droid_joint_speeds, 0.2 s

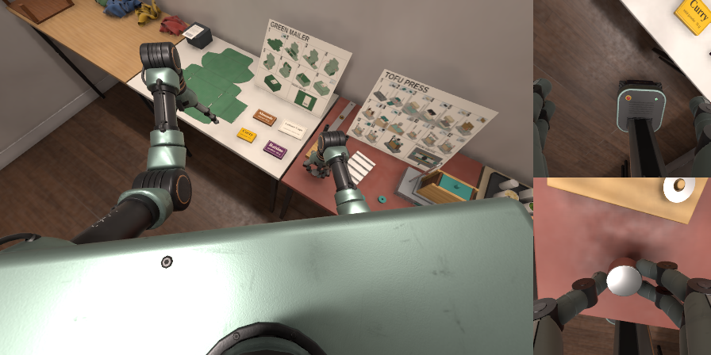R joints 6 2 81 3 -87 116, 450 -253 47, 0 1 -100, -44 -90 -1, 25, tips 0 -21 145, 12 21 146, -12 21 146. L joints 37 -6 76 -5 -113 92, 590 195 265, 0 0 -100, 0 -100 0, 126, tips 0 75 145, 12 -74 147, -12 -74 147. Torso joints 945. Base. Camera 114 -6 832, 39 -4 -92, -11 -99 0

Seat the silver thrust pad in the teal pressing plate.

[-0.26, 0.59, 0.59, 0.59, -0.33, 0.07, 0.92, 0.000, 0.000, 0.000, 0.000, 0.000, 0.000, 0.000, 0.000, 0.000, 0.00, 0.00, -0.01, 0.00, 0.00, 0.00, 0.00, 0.000, 0.000, 0.000, 0.000, 0.000, 0.000, 0.000, 0.000, 0.000, 0.000, 0.000, 0.000, 0.00]
